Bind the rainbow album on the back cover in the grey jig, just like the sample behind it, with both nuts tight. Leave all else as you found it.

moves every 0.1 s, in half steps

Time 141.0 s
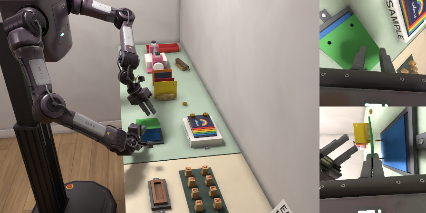C530 R479707559531520593503598478002e401634484 L487697572552585490574450455028e452603650

R497506518
R497508508
R498508503
R499508502
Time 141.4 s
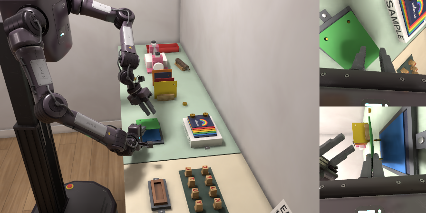C530 R478709560531520593503597478002e402636487 L487697572552585490574450455028e452603650

R499512502
R499514502
R498514503
R496512502
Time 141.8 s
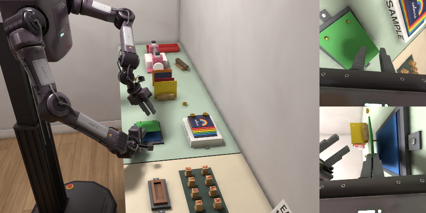C530 R478713560531520593503598478002e404636489 L487697572552585490574450455028e452603650

R497506500
hold
R498498503
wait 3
R499498502500500500515
hold
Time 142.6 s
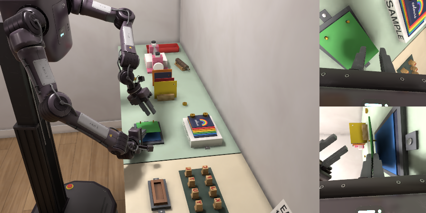C530 R479714560531520593503597478002e405637490 L487697572552585490574450455028e452603650

hold
R496498502
hold
hold
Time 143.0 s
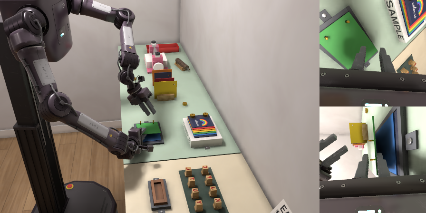C530 R478714560531520593503598478017e405637490 L487697572552585490574450455028e452603650

R499500502497502500500 L500496513502502501500
R498504503493502502500 L504494531506508502500
R498508503488500503500 L512490557512516504500
R499512502484500505500 L519484587517522508500
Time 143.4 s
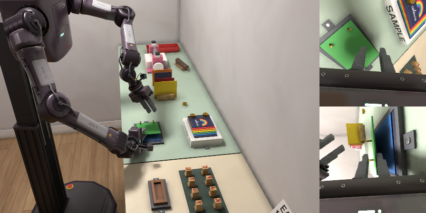C530 R478715560532525591501596473017e404636489 L489696578550586491571453448028e452600654

R500510490486500505500 L525480609520528510500e497444568
R502504474493500502500 L526480618520532513500e491440568
R502490464497500500500 L526480618520534513500e484444568
R502476461 L526478618519534512500e479448562
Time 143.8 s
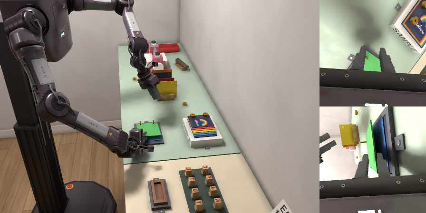C530 R479716555531532590499594467017e404635486 L495692603540591494560469426028e450588670

R496456472498498493500 L526478618519534512500e475458556
R488438493496496485500e473474452 L526478618518534513500e475462546
R483428520491492468500 L527478620518534513500
R478428546486488449500 L528476619518534513500
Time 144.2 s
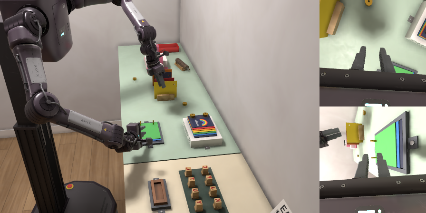C530 R478704553532531589512592463017e397629476 L502687629530595497540485410028e444578682

R476430562483486437500 L526478618515536514500e481486528
R475430566481486433500 L526480615514536515500e483496522
R475430566481488433500 L523492600512530511500e492498507
R473432565481488433500 L517512573508522509500e508502493
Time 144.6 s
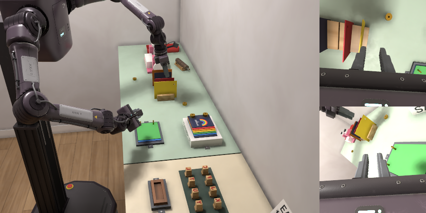C530 R473689568537527589557568455017e392626471 L507684654520598500517497402028e440576687

R475432564479488432500 L509524542506514505500
R476432562476490432500 L502526514
R475430564476490432500 L499518502
R472432564475490434500 L497506500500500500500
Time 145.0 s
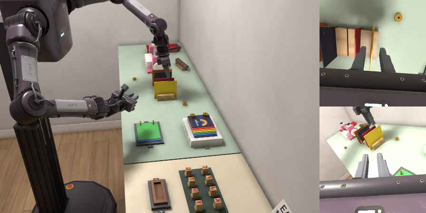C530 R468674582543522588585522453017e391625470 L509689659517598502511500401028e441578686

R478440556478492443500 L496500499
R483456542484496458500
R489474524490498473500
R494488508
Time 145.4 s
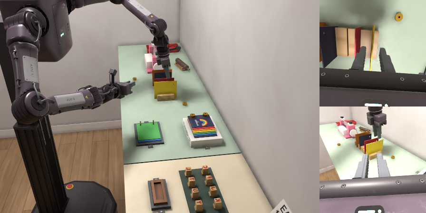C530 R464664592546519587589486455017e392626471 L509689660517599502511500401028e441578685

hold
hold
hold
hold
hold
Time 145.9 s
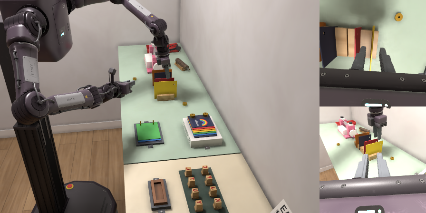C530 R464664592546518587589486456017e392626471 L509689659517599502511500401028e441578685

R498500496 L497498498
hold
hold
hold
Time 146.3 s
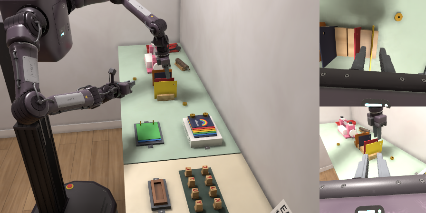C530 R464664591546518587589486456017e392626471 L509689659517599502511500401028e441578685

R498500499500500500511 L498510499
L498522499
L498536499
L497542498
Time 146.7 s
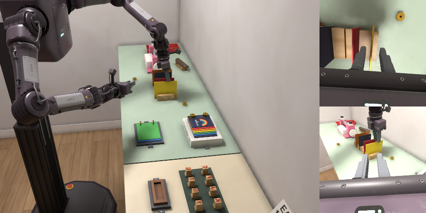C530 R464664591546518587589486456018e392626471 L509695659517599502511500401028e442581684

L497538498
R496498499 L497528498
L496514499
hold
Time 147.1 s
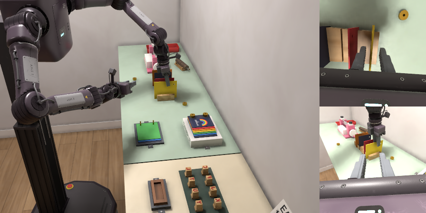C530 R464664591546518587589486456028e392626471 L509701659517599502511500401028e443585682

hold
L497498500500500500472
hold
L498498499
hold
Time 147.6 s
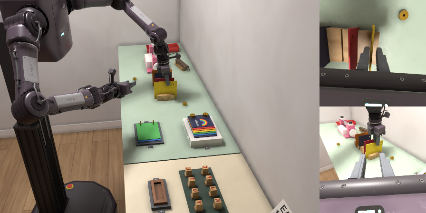C530 R464664591546518587589486456028e392626471 L509701659517599502511500401006e443585682

hold
hold
L498496496
L498488496
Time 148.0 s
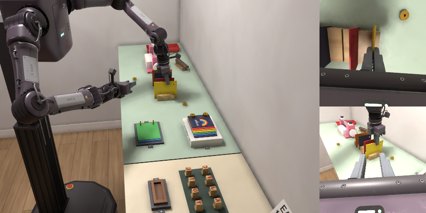C530 R464664592546518587589486456028e392626471 L509701659517599502511500401002e443585682

L498474496
L498450496
L497428498
L497406498e486450519
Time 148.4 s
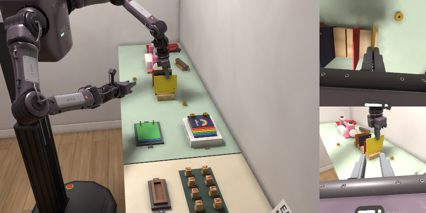C530 R464664592546518587589486456028e392626471 L509689659517598502511500401002e442579685

L494394498
L487398488493490502500
L476414472487480508500
L456444449476462515500
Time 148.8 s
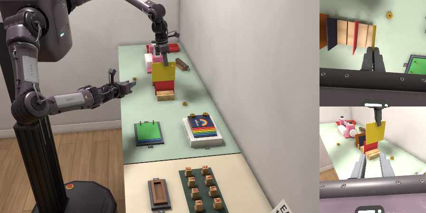C530 R464664591546518587589486456028e392626471 L505668654514599496522493403002e436570690

L438470426464446521500
L425488413461436528500
L421492408459434534500e484522515
L423494409462436537500e488522513
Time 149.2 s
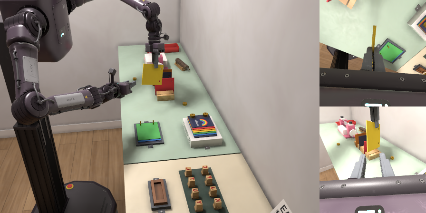C530 R464664591546518587589486456028e392626471 L490666636500596471567478429002e432573695

L430494417468440539500e489522512
L447494435476456532500
R499500502 L464496458483472522500
R506500512 L483496480492486511500
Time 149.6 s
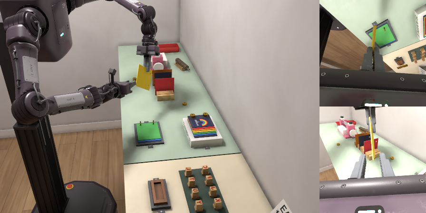C530 R464664592546518587589486456028e392626471 L480665624492589455588485455002e429577698

R514504525 L492500494
R520508540e532522534
R524510551
R522508544
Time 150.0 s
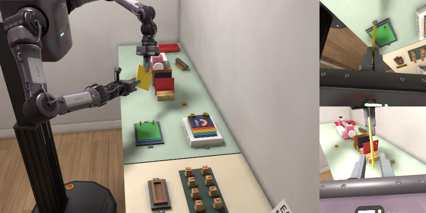C530 R469666601546518587589486456028e397631478 L480665624492589455589486456002e428577698

R513506532
R506502515
hold
hold
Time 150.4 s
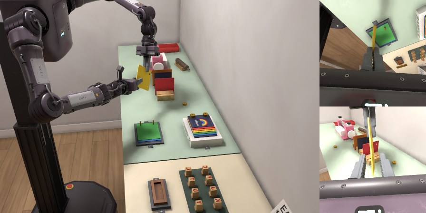C530 R471667605546518587589486456028e399633482 L480665624492589455588485456002e428577698

R497498498
hold
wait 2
L498500496
hold
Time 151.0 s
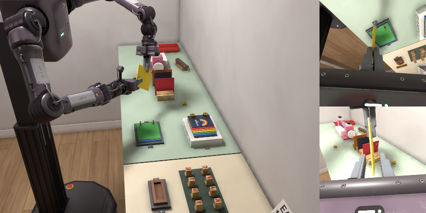C530 R471667605546518587589486456028e399633482 L480665624492589455588485456002e429577698

hold
hold
R497500498500500500472
L497498500
hold
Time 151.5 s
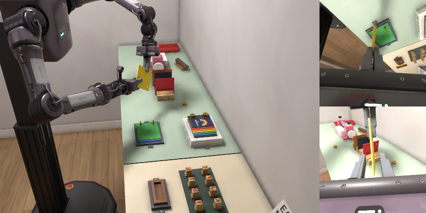C530 R471667605546518587589486456028e399633482 L480665624492589455588485456002e429577698

hold
hold
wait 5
L497498498500500500526
hold
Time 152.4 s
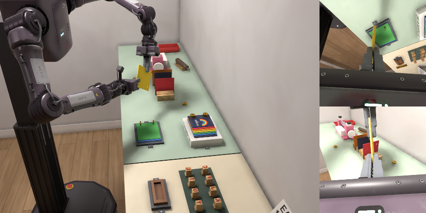C530 R471667605546518587589486456002e399633482 L480665624492589455589486456002e429577698

R498498499
hold
hold
hold
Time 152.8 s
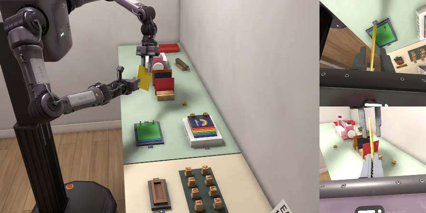C530 R471667605546519587589486456002e399633482 L480665623492589455589486456028e429577698

hold
hold
R496502495 L499494502
R494508491 L499484504
R497520478504500508500 L500480503501500498500
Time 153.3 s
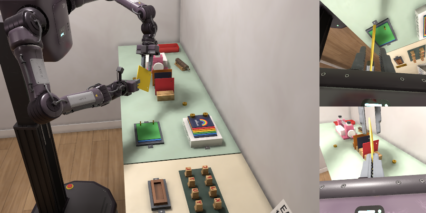C530 R471668603546519587589487456002e399633482 L480663624492589455589485456028e428577698

R500534460513502522500 L502484494503498492500
R503546442521504541500 L503502472505496486500
R507554428528506559500 L505526446509496482500
R510558420533506570500 L507544430512496477500
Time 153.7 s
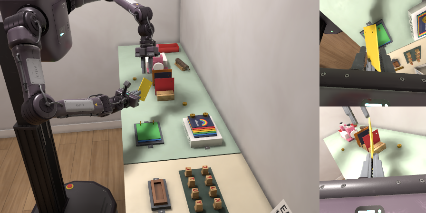C530 R472679590542519588585527454002e395632479 L482666617503591459587478457028e430578697

R514560418534506571500 L509548424514494475500
R514560418533508572500 L508550423514494475500
R513558420531508576500 L507552425514494475500e554526438
R512558421531508576500 L505550426515494474500e555526431
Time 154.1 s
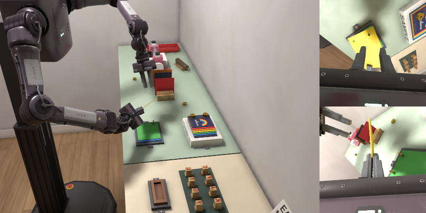C530 R476692572537519591552577463002e393633478 L484678600522593470584467458028e440583686

R512558421529508574500 L507550428515496474500e553530420
R510556430525506569500 L507550428514496475500
R509550444521506556500 L507550428514494475500
R505540464512504537500 L507548428514494475500
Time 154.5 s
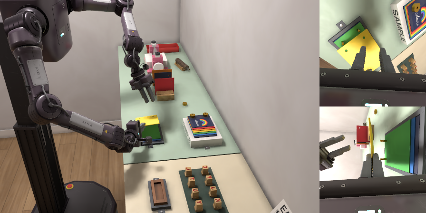C530 R478705558532519593508597478002e398634482 L486689584540590481579456456028e450591668

R500526483506502519500 L506544432515494476500
R498512496 L504536445513496480500
L501524463508498486500
L500512480503498492500
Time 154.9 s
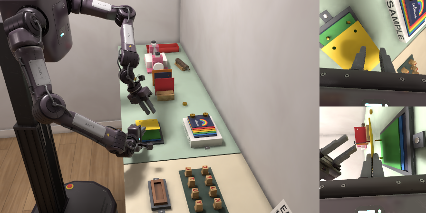C530 R478707556532519593503598479002e401635485 L487696572551585489574450455028e454599649

R498498503 L499504494
hold
hold
hold
hold
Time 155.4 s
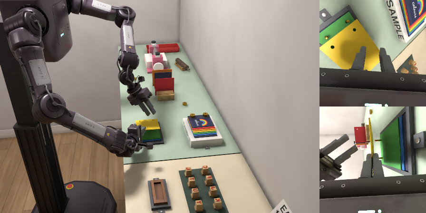C530 R478707557532519593503598479002e401635485 L487697572552585490574450455028e453600648

hold
R498496503 L496498505
L498498506
hold
hold
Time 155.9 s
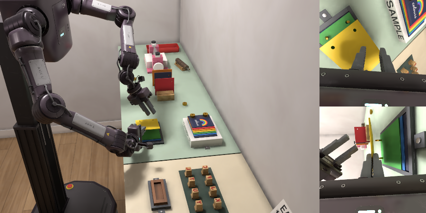C530 R478707557532519593503598479002e401635485 L487697572552585490574450455028e453600648

hold
R499500512
R500500520
R499500524
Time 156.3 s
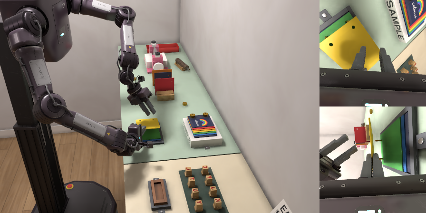C530 R479708559532519593503598479002e401635485 L487697572552585490574450455028e453600648

R498502526
R498506519
R498508509
R499508502
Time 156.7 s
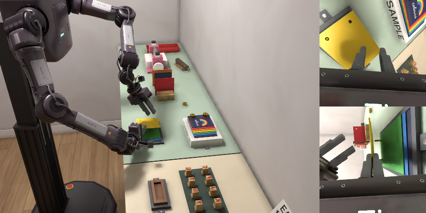C530 R479709562532519593503598479002e402636488 L487697572552585490574450455028e453600648

R497508500
R496510502
R498512503
R499512502
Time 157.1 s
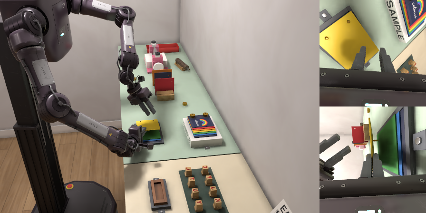C530 R479712562532519593503598479002e403637490 L487697572552585490574450455028e453600648

R499510502
R499506502
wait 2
R496498502500500500515
hold
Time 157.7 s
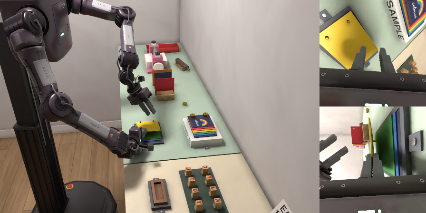C530 R479713562531519593503598479002e405637491 L487697572552585490574450455028e453600648

hold
hold
hold
hold
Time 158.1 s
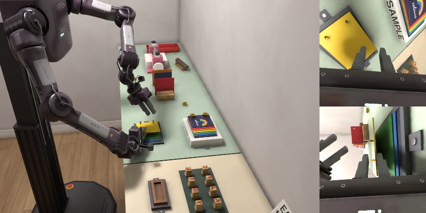C530 R479713562531519593503598479017e405637491 L487697572552585490574450455028e453600648

R499500502498500499500 L499498504501500498500
R499502502494500501500 L500496520503504500500e502488507
R498504503490500503500 L503494542506508502500e504476525
R498508499488500503500 L508490576509512504500e500464553
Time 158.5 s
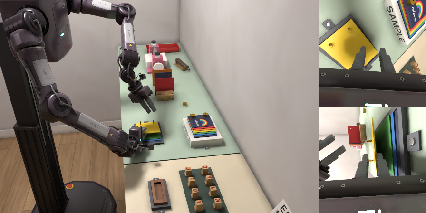C530 R479715562531524592502597474017e404637491 L488696578551586491572452450028e454598651

R500508493486500505500 L510488603512518507500e493456572
R500502480 L512486617514522508500e486450582
R502494467 L514484621516522509500e480450580
R502482461 L514484621516522509500e474452578
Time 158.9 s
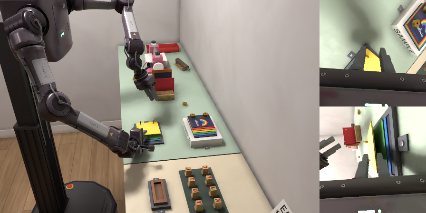C530 R480715556531529591500595470017e404635488 L492693604544590493566463434028e451587668

R498462469500500497500 L512486620514524508500e465460573
R490444487497498488500 L512486620514524508500e454478578
R484430511492494474500 L513484622514522508500e449486574
R479428537487490455500e467478460 L513484622514524508500e446492565
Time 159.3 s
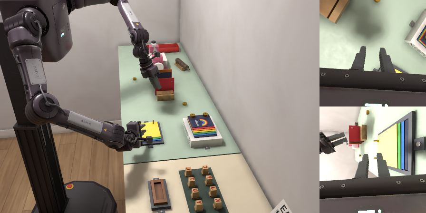C530 R478704554532529590510594467017e398632479 L494690627538592495556473422028e441580686

R476430555483488440500 L513486622514524508500
R474432561482488434500 L514486621513524510500
R476434562481488433500 L515484619511524508500e457494537
R476434562478490433500 L515484619511524508500e462500531
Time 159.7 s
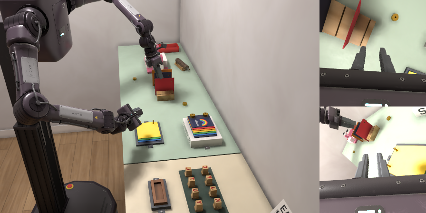C530 R473688569537525589559568456017e392628473 L498687657530595497540485410028e430578697

R473434562478490433500 L512486620513524510500
R474432561476490432500 L514482618510526510500e482498511
R475434559475492434500 L512484620510526510500
R475434559475492434500 L512486617510524510500
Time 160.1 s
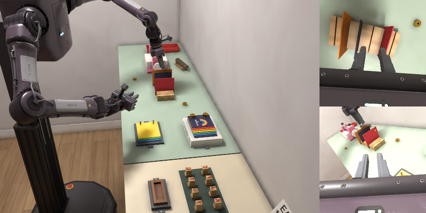C530 R467673583543521588586521453017e390626471 L501684684522598500523494403028e424577701

R475438556476492439500 L512490607508522509500
R480448543482494451500 L509504584508518506500
R487466528487496468500 L507520558506514505500
R490484513493498482500 L502526527
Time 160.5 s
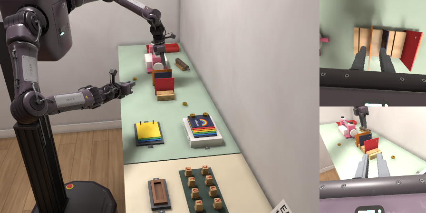C530 R464664592546519587589487456017e391626472 L504686701517599501511499401028e427578699

R496494502 L499522504
R497498498 L497514498
L497502498
hold
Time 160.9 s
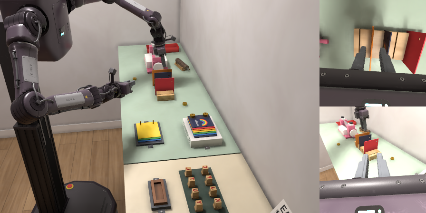C530 R464664592546518587589485456017e391627472 L504689701517599502511500401028e428580698

hold
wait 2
R498500496 L498496496
L499496494
R498500496
